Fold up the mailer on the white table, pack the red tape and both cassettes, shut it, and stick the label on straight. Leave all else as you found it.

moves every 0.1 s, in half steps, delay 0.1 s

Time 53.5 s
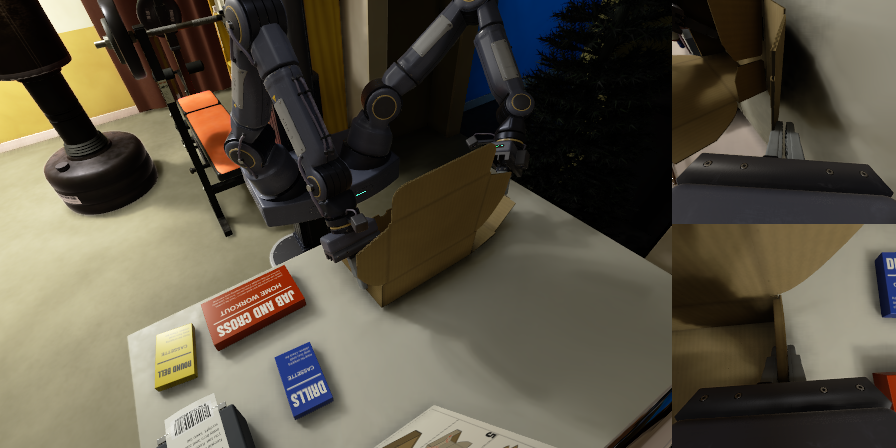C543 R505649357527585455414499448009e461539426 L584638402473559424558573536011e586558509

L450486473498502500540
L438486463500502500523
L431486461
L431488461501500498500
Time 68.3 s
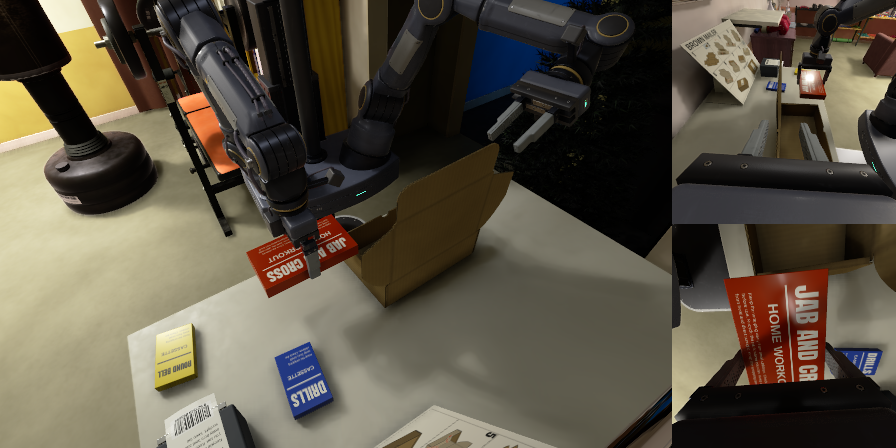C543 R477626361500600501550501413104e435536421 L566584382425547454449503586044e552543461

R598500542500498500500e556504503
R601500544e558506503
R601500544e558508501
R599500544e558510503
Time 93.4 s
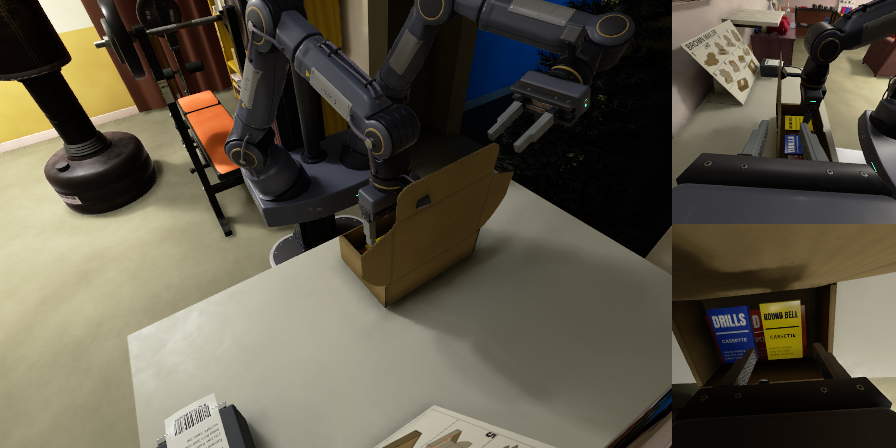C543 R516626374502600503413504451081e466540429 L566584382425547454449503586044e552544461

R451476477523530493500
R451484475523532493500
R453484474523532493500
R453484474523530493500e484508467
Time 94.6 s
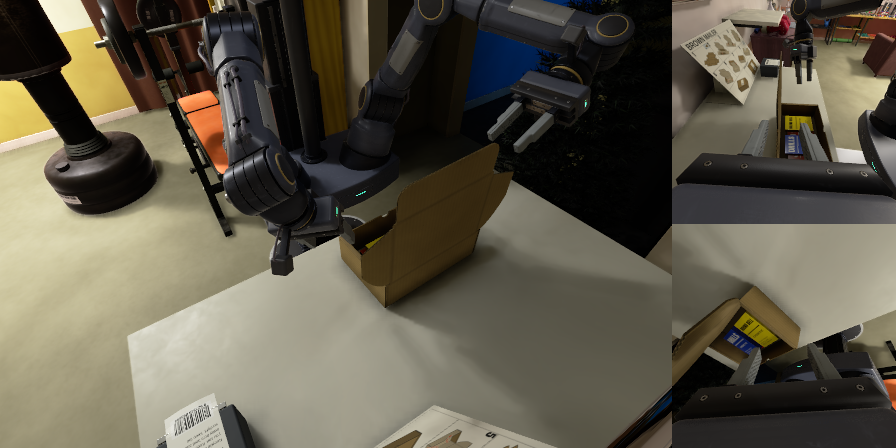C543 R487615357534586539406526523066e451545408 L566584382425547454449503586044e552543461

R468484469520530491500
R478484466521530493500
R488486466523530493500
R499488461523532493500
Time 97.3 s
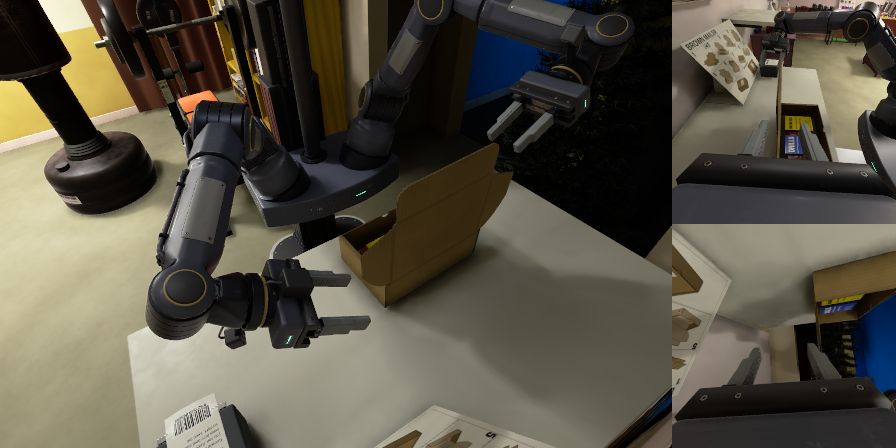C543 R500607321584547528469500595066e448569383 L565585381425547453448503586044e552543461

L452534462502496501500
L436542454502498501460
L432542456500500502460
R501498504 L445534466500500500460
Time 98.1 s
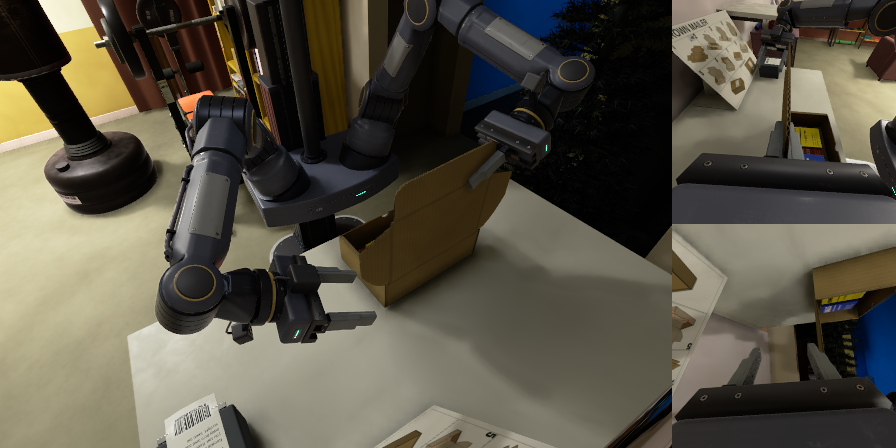C543 R503607323584547527469500595066e449567384 L549595369425547453447501585003e547544456

R530498546
R499498548500496498500
R482498556500488498500e500472525
R484500561500482500500
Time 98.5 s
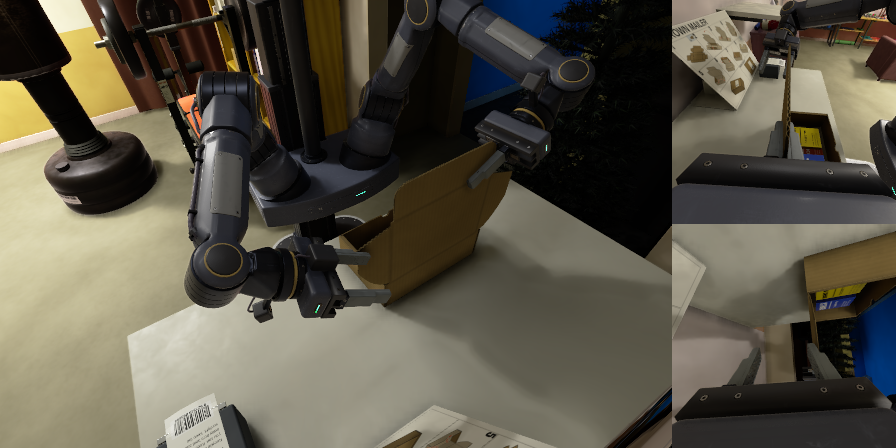C543 R507607332584547529467501594066e451560390 L549595369425547454448501585003e547544455

R502500567498478500500
R520500567500476500500
R540500556500478502500
R553502543500480502460
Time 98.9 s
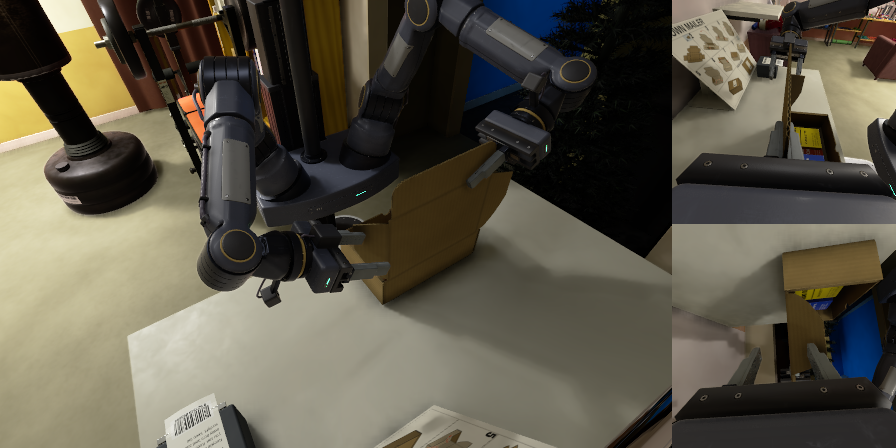C543 R510607346577547542452501588066e453555395 L549595370424547455449500586003e547545455

R555504532500488500460
R549508525500496498460
R533504519
R516502508500502500460
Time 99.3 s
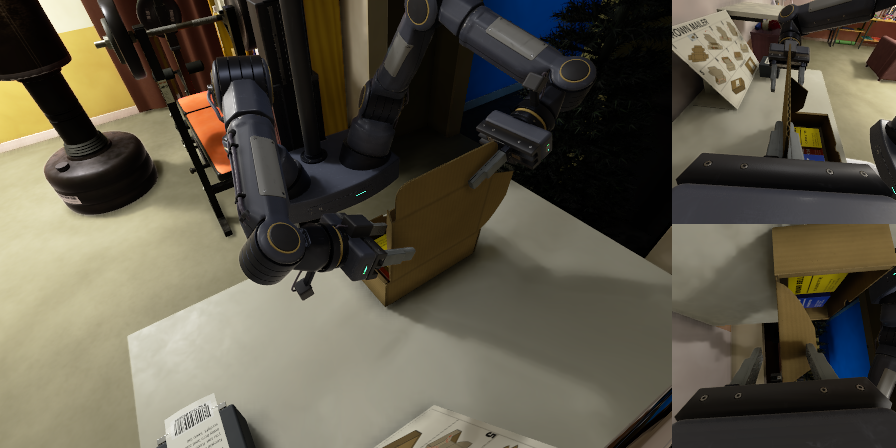C543 R519609351575547547447501584054e457556396 L550595369425547453447501585003e547544455

R504500501500502500460 L495500503500500500500
R500500498500502500467 L495500505e494504491
hold
hold
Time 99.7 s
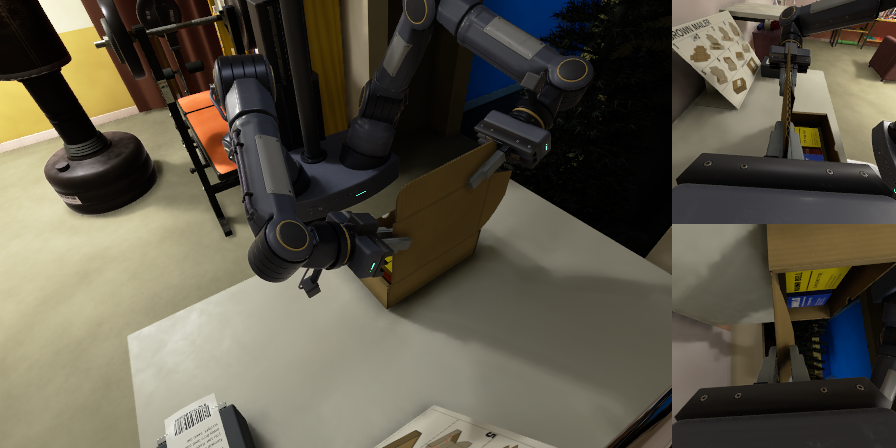C543 R521609352575547547447501585009e458556396 L549595369425547453447501585003e546544456

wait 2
L500500502500498500523
L505496505
L522488515
L542474529
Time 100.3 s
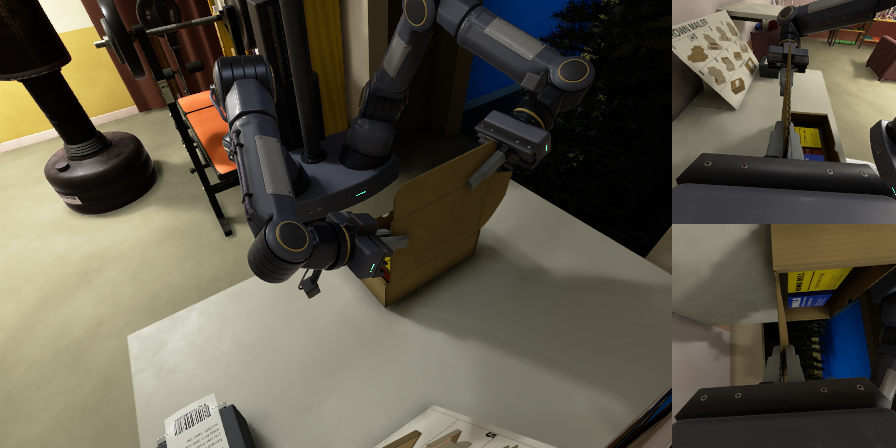C543 R520609351575547547447501585006e458556396 L550595370425547453447501585015e546544455

L561462541
L572456545
L571468520500496500500
L563488489500490500540
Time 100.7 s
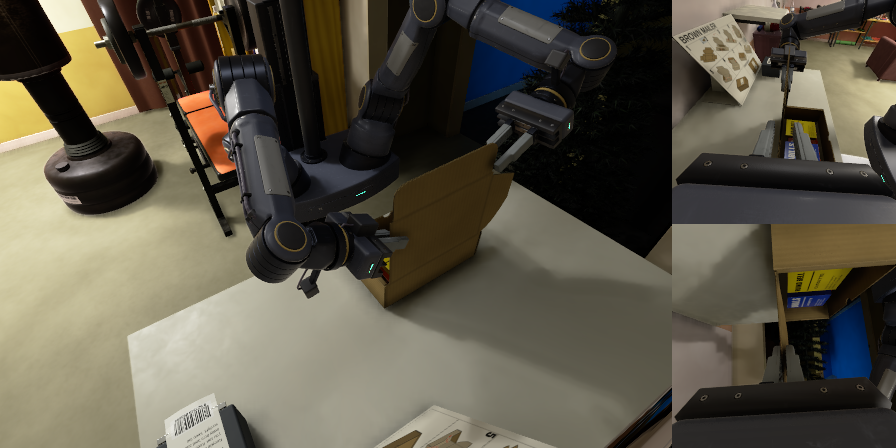C543 R520609351575547546447501585006e458556396 L561589376426547452447501584026e551544459

L560518465500484500500
L558542466500480500500
L556570485500478500500e515524476
L547584507500478500500
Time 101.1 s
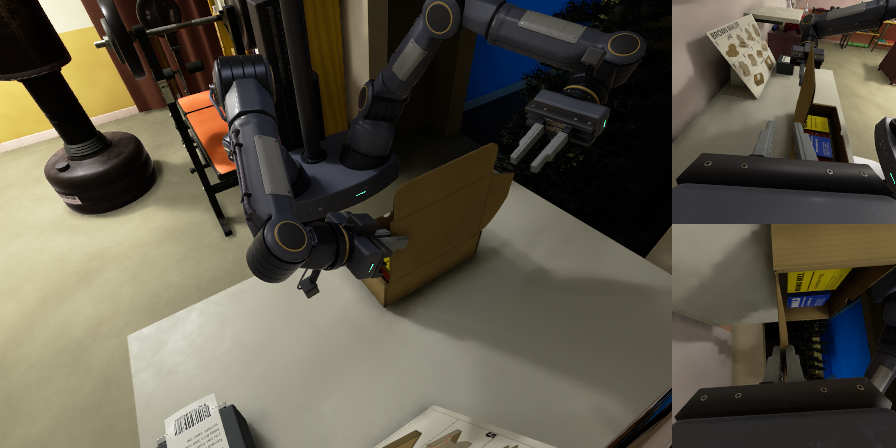C543 R520609351575547546447501585006e458556396 L575593371432547444437500578026e557550453

L532576521500480500500
L517552527500486498500
L494528536500498498500
L471510544500508500500
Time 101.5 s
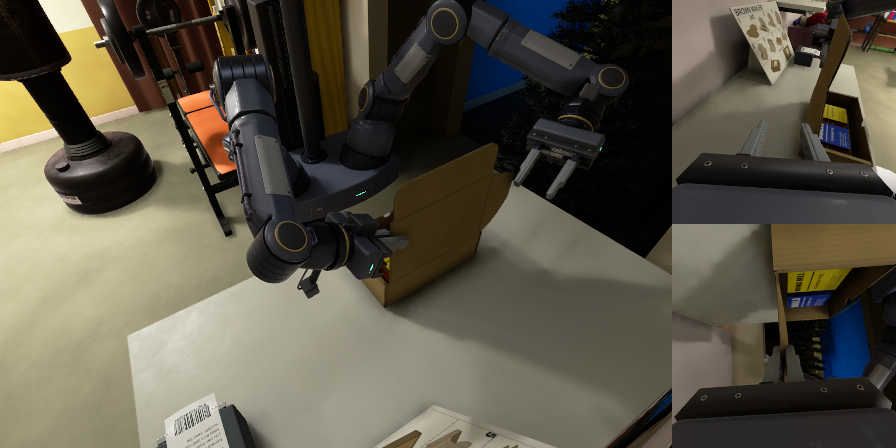C543 R520609351575547546447501585006e458556396 L581606374438547437429501570054e558550454

L450500543500518500500
L438498531500524500500
L429498511500526500500e480496492
L430500490500524500460
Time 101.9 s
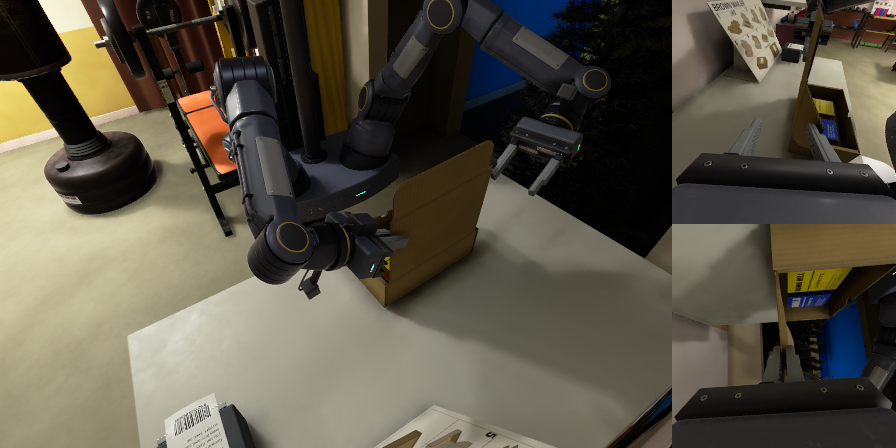C543 R520609352574547548445501584006e458556396 L574607382433547443436501577065e556547458

L434502473500518500460
L445504466500512500460
L458506469
L470504476
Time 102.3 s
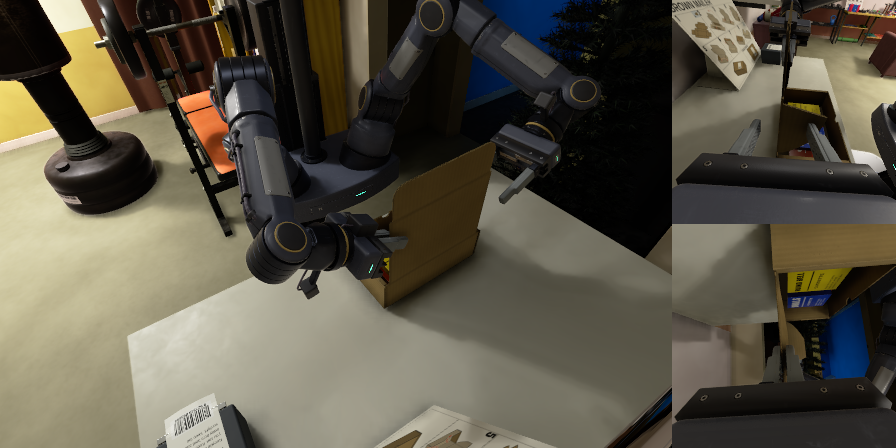C543 R520609351575547546447501585006e457556396 L560608377425547453447501585059e552548453

L485502487500498500460
L495502495500498500462
hold
hold
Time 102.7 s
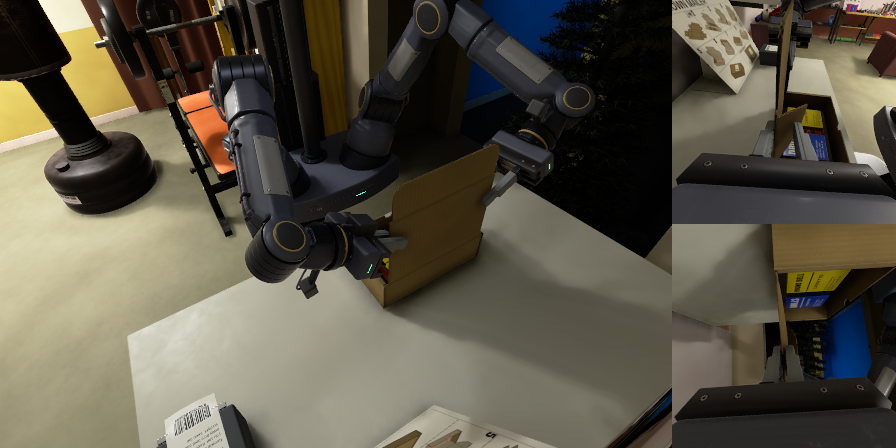C543 R520609351575547546447501585006e457556396 L557609374425547453447501585025e551548453

R501498504498502499500 L495502503498500499500
R500500508493502496500 L493502506493500496500
R495500515486502491500 L487504513486498491500
R491502523476502485500e487466532 L484506520478498485500
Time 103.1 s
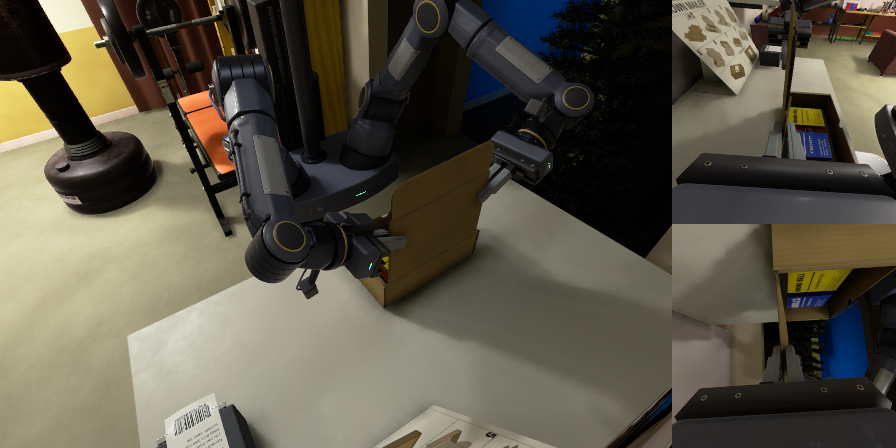C543 R519609352575547546446503584006e457555397 L557609375426547452448504585006e551547453

R487506530469504481500 L480508527471498480500
R485508532466504479500 L480510527468498479500e485472543
R485510532466502477500 L480512527466498479500e488476544
R487512530468502479500 L480514527466498479500e493482541
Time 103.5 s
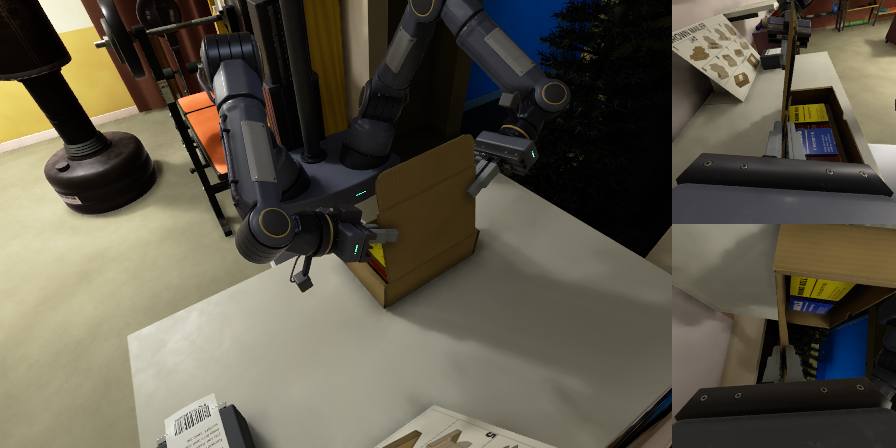C543 R516610357581546537448526581006e452548403 L554610380431546443450526582005e549541462

R487514530466502477500 L480516527466498479500
R487516530466502477500 L480518527466498479500
R488518528468502479500 L481520525469498481500
R488518528470502478500 L483520523469498481500
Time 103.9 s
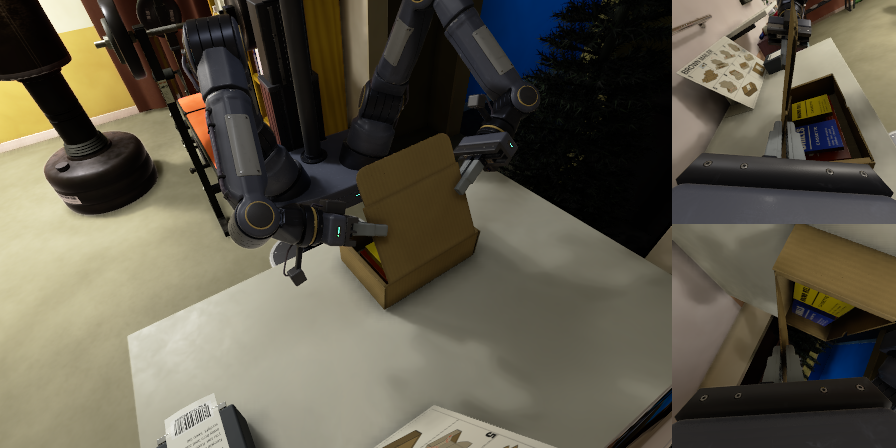C543 R513613362587541526454552572006e446543408 L550613385438541433455552573005e548538470

R491516523475502481500 L486518520474498484500
R494510518482502486500 L489514513481498490500
L494508508490498494500
hold
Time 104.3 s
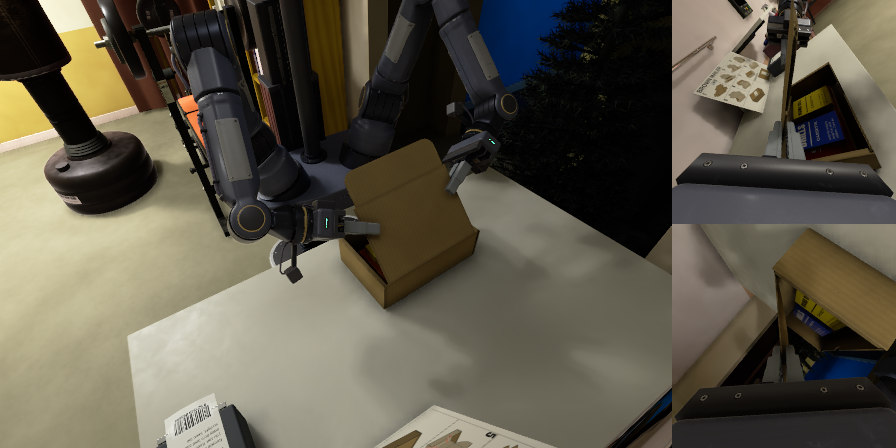C543 R511616366592535519461569560006e441542409 L548616389443534426463570561005e550537474

L498500500
hold
L498500500498498500540
R503498503 L496502501499500502540
L494504501499500502540
L490508502500500502540
